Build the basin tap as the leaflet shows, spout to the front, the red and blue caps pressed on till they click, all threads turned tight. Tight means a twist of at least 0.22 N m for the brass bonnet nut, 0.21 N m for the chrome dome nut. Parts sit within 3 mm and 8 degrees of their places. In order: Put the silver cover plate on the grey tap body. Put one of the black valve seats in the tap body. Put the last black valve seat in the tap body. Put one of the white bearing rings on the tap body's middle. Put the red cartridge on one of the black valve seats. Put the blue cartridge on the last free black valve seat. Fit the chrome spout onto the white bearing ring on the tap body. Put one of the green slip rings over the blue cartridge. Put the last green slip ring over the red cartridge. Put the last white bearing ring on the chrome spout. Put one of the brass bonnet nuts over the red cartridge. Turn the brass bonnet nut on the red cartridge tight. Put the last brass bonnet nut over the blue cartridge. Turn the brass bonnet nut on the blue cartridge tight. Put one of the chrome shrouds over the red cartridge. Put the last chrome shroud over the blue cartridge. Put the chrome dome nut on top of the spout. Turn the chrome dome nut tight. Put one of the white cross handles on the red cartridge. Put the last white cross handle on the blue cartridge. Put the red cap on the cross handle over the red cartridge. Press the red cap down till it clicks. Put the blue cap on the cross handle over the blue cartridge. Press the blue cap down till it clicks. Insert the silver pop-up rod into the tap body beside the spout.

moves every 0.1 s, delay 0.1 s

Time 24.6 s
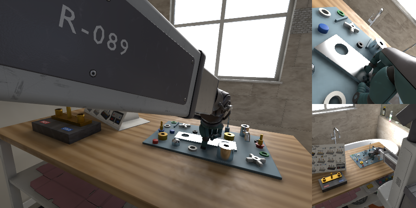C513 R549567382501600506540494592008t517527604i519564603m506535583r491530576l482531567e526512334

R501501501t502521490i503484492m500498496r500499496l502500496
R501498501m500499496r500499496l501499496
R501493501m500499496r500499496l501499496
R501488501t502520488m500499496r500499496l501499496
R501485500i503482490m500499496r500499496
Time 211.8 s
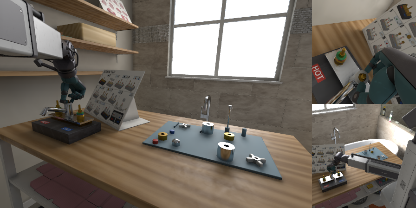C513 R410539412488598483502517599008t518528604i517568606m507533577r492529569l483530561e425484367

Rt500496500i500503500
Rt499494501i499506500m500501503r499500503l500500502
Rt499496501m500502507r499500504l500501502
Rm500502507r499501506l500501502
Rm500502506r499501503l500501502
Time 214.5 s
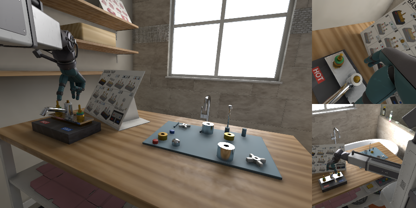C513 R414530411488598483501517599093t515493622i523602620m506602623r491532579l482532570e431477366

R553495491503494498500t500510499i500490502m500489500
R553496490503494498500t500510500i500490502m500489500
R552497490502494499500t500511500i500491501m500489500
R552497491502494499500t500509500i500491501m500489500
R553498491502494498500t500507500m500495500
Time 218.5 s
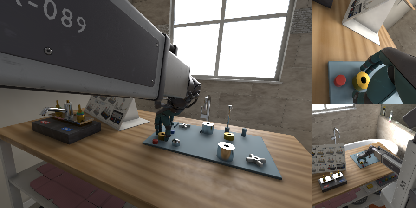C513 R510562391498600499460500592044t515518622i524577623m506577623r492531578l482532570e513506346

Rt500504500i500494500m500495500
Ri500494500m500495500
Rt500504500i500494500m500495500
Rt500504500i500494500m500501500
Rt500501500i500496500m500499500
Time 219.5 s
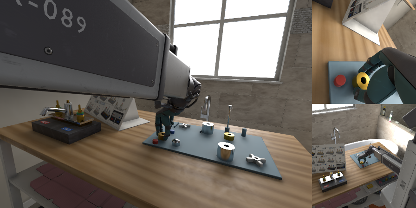C513 R510561391498600500460500592031t515523622i524568623m506570623r492531575l483531566e513505346

R496478501500498500500r500499496l501499496
R492468502500497500500r500499496l501499496
R487458504500495500500t501512497i499493499m500494498r500499496l500499496
R481454505500494500500t501514497m500493498r500499496
R474456506500493500500t501516496i499491498m500492497r500499496l500500498
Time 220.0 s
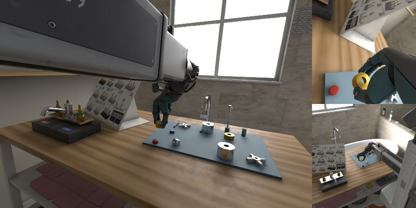C513 R505544392499600500455500589031t515523622i524568623m506570623r492529569l484530560e509489348

R466465508500493500500r500500496l500501498
R458476510500493501500r500500496
R453486512500493501500t502517495
R450493512500494501500
R450497512500494501500
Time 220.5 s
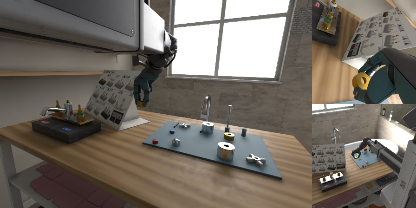C513 R486530397499600499445500583030t515523622i524567623m507570623r492529565l483531557e496480353

R450498512500494500500
R451497512500494500500
R450497511500494501500
R450497511501494501500
R450497512501494501500
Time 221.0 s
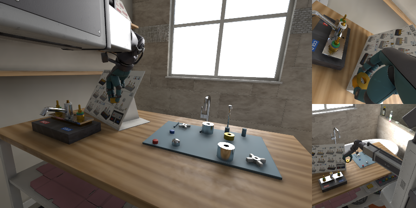C513 R455529405500600499435501576030t515523622i524567623m507570623r492528565l483531557e470478363

R451497512500494501500
R451498511500494501500
R450498511500494501500
R450498512500494501500
R451498512500494501500
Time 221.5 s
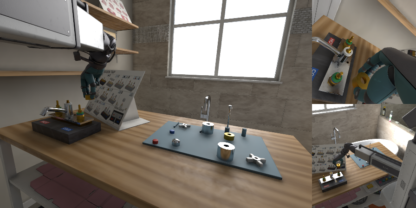C513 R427528412500600498427501568030t515523622i524567623m507570623r492528565l483531557e449477372

R451499512501494500500
R450499512501494500500
R450499512500494501500
R456501510500495501500
R466506508500496501500
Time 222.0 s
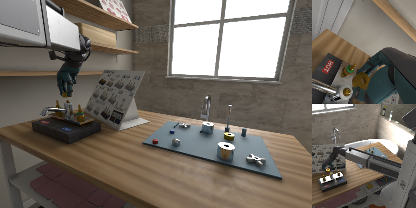C513 R402527418500600499420501560030t515523622i524567623m507570623r492528565l483531557e431477380

R479507505500497501500t503516496i498491498r500500498
R492503502
hold
R502499500
hold
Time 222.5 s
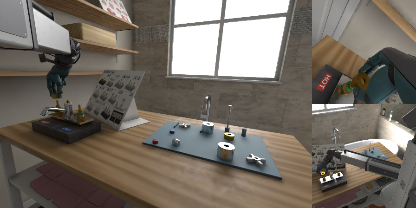C513 R391530421500600499417501556030t516523622i524567623m507570622r492528564l483531557e422479384

hold
hold
R502499500
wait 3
R501502500
R501506500t500516495m499493498
R501509500
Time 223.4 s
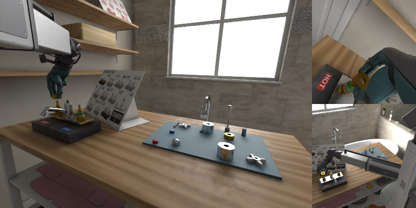C513 R392531421500600499417501556030t516523622i524567623m506570622r492528564l483531557e422480384

R501510500
R501511500
R501512500
R501512500
R501512500
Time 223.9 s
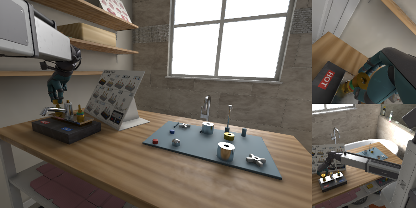C513 R391537421500600499417501556030t515523622i524567623m506570623r492528564l483531557e422486384

R501512500
R501511500
R501506500501500500500
R501502500
hold
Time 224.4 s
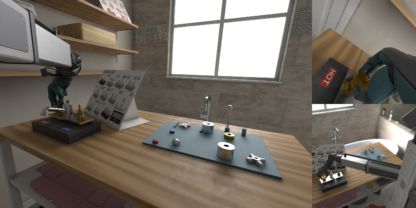C513 R391542420500600499417500556030t515523622i524567623m506570623r492528564l483531557e422490383

hold
R502499500499480500500
R502500500499460500500
R502500501500452500500
R502499500500451500500
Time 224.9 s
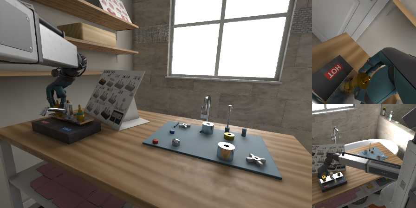C513 R392542420501600500401501512030t515523622i524567623m506570623r492528564l483531557e424490396

R502498500499451500500
R502499501499454500500
R501501501499471501500
R501502500499493501500
R501502500499519500500
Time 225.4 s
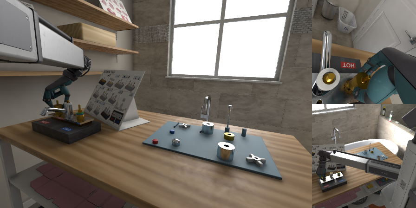C513 R392543420500600499411500454030t515523622i524567623m505569622r492528564l483531557e420491412

R500500501500540500500
R500500501500549500500
R501500501500550500500
R501499501501549500500
R501499501501549500500
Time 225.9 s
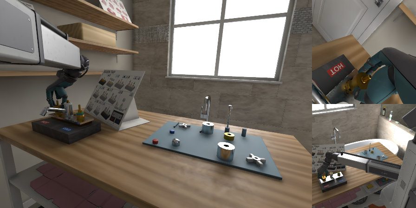C513 R391543421500600498407501536030t515523622i524567623m506569622r492528564l483531557e424491390

R501499501501550500500
R501499501501550500500
R501499500501550500500
R501499500500550500500
R501499500500549499500
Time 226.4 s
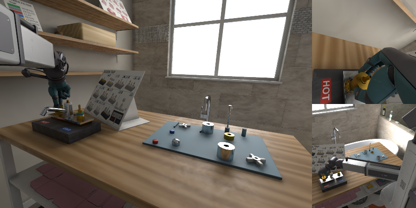C513 R391543421499600499475501597030t514524621i524567623m506570623r492528564l483531557e411491371

R501499500500550499500
R502499500500551499500
R502499500500550499500
R502499501499550499500
R502499500499551499500
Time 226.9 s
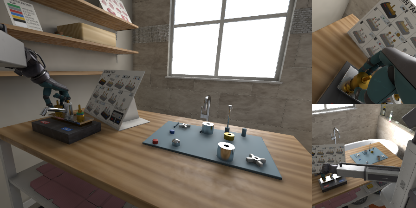C513 R392543421499600500563500578030t514524621i524568623m506570623r492528564l483531557e389491374

R502499500499551499500
R502499500499551499500
R502499500498551500500
R501499499498547500500t503515496i498489498m501492498
R501499499498529499500
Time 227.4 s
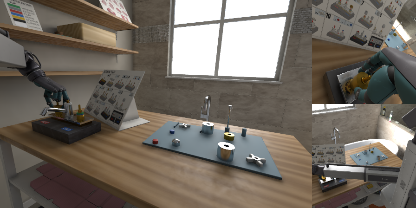C513 R392543421500600501600500505030t514524621i524568623m506570623r492528564l483531557e377491390

R501499500498511500500
hold
hold
R501500500499499500500t502512497i498492498m500494498
Rt501504499i499497499m500498499r500500499
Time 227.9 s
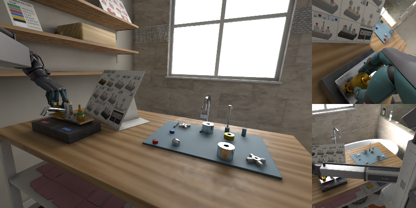C513 R392543421501600500599499488030t515524621i524568623m506570623r492528564l483531557e375491398

R501500500500498500500t500499500i500501500m500501500r500500499
R501500500500495501500r499500500
R501500500500478501500t500499500i500501500m500501500r499500500
R501499500500460500500m500501500r500500499
R501499499500452500500t500497500i500503500m500503500r500500499
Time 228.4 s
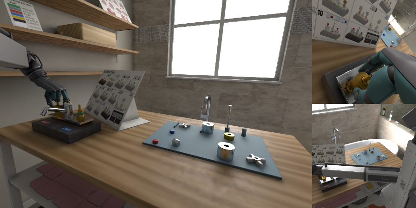C513 R392543421500600500598500520035t515522622i524570623m506572623r492528565l483531557e377491389

R501499499500450500500t500494500i500507500m500505500r500500503l500500504
R501499500501450500500t500496500i500507500r500499505l500500505
R501499500501450500500t500499500i500504500m500502500r499502509l500501509
R501500500500450501500l500501506
R502500500500450501500i499499500r500501504l500500503
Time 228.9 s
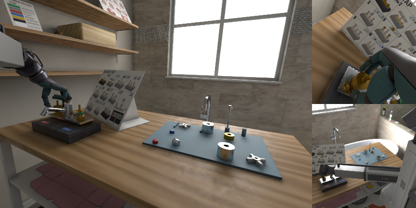C513 R392543421500600498542501591045t515518622i524577623m506577623r491530574l482531565e394491372

R502499500501450501500r500501503l500501502
R502499500501450501500r500501503l500501502
R502499500501451501500l500501505
R502499500500451501500
R502499501500450501500
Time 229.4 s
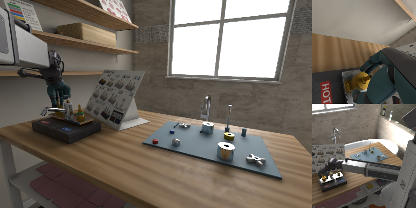C513 R391543421501600499453502588044t515518622i523576623m506577623r491531578l482532569e415491374

R502500501500450502500t500501501i500496500m500498500
R502500501499451502500t500504501i500493500m500495500
R502499501499450501500t500505500i500493500m500495500
R502499500499449501500t500505500i500493500m500495500
R502500500499449501500t500501500i500493500m500495500
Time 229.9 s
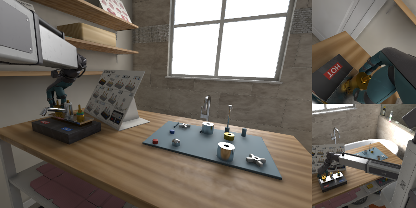C513 R392543421501600499401501514034t515521622i523570623m506571623r491531578l482532570e424491396

R502500501499450500500i500498500m500495500
R502499501499454500500t500507498i500494499m500497499
R502499501499471500500t501519495i499489498m500494498r500499496l501500498
R502499500499494500500t502527491i498483496m499490496l501499496
R502499500499520500500t502528490i497482495m499489495r500499496
